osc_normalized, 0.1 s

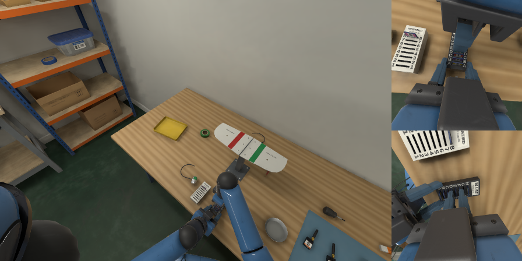R 404 -57 49, 0 0 -100, 84 -55 0, 13. L 364 -31 21, 64 -42 -64, -55 -83 0, 46. Base. Camera 107 13 872, 66 11 -74, 16 -99 0

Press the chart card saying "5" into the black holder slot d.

[-0.002, 0.009, 0.031, 0.000, 0.000, 0.000, 0.72, 0.000, 0.000, 0.000, 0.000, 0.000, 0.000, -0.36, 0.000, 0.000, 0.000]
